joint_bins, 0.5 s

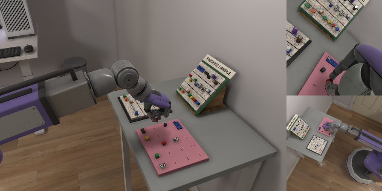R joints -19 99 85 -2 -63 2, 681 225 871, 0 -1 -100, 96 29 0, 0, tips 15 37 122, 16 58 121, 7 34 79, -9 30 72, -17 31 64. Torso joints 480. Camera 597 -387 1379, 5 83 -56, 100 -7 -1

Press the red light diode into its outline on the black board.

94 128 150 107 121 165 0 128 128 128 128 128 128 128 128 128 128 128 128 128 128 128 128
